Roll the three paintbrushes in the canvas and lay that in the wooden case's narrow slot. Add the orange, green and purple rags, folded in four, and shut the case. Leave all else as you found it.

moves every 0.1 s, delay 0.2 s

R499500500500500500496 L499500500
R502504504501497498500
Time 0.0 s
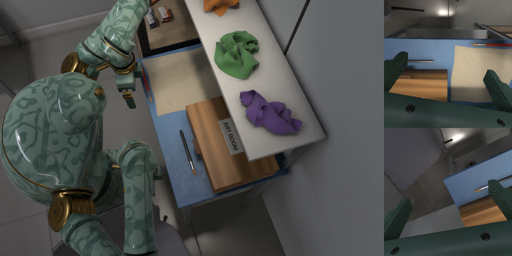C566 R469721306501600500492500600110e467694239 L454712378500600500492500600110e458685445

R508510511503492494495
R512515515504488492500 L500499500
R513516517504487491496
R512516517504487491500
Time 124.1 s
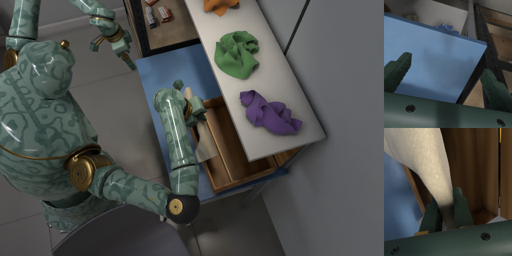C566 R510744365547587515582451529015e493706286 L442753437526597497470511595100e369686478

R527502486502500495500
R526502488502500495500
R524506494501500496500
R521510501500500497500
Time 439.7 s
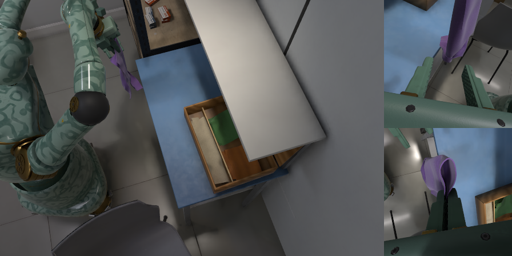C566 R437720420529595511589469533003e436675344 L429750438549551429418500443043e338727511

L505504485497505498500e513503498
L506505487
L506506488500502500503
L505506489
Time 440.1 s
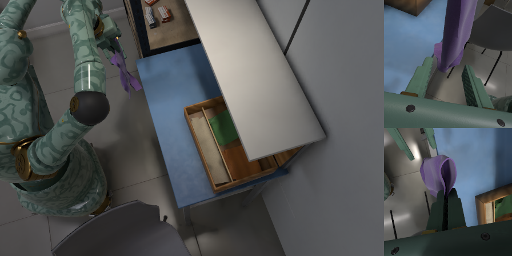C566 R437720420529595511589469533003e436674344 L431752432545547424414500449043e344730510

L505507489500500500500
L505507490
L506506490
L506506490
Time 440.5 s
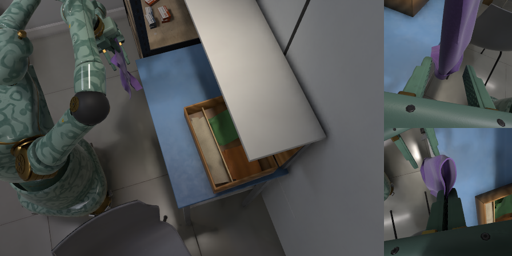C566 R437720420529595511589469533003e436674344 L434755428544547424413500450046e349730509

L505506490
L503504494
hold
hold
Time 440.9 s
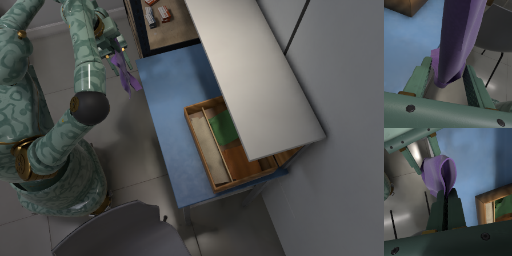C566 R437720420529595511589469533003e436674344 L436758424544547424413500450046e353731508

L499499500500500500491
hold
hold
hold
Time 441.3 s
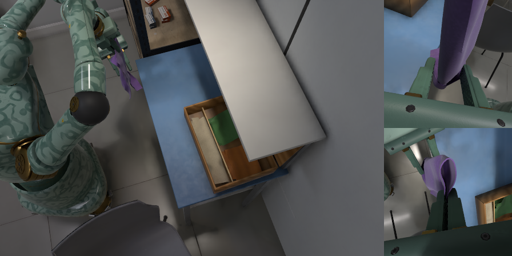C566 R437720420529595511589469533003e436674344 L436758424544547424414500450037e354731508

L499499499500500500492
hold
hold
L500500500500500500490
L500500500500500500490
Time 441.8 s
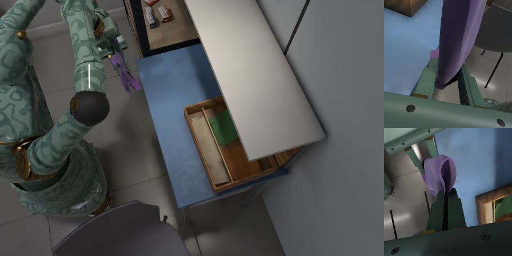C566 R437720420529595511589469533003e436674344 L436758423544547424414500450029e354731508

hold
hold
L499499499500500499490
L499499499500500500490
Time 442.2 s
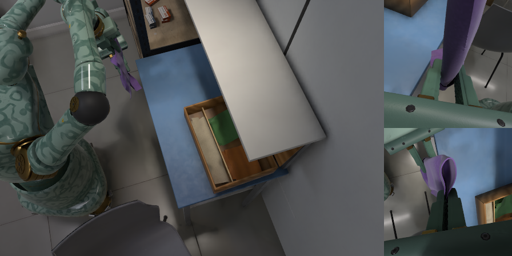C566 R437720420529595511589469533003e436674344 L436758423544547424414500450019e354731508

L499499500500500500505
hold
hold
L500500500500500500493
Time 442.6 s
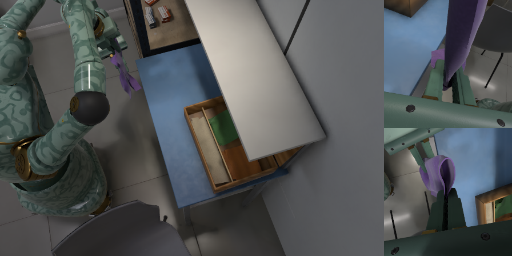C566 R437720420529595511589469533003e436674344 L436758423544547424414500450013e354731508

hold
hold
L499499499500500500505
hold
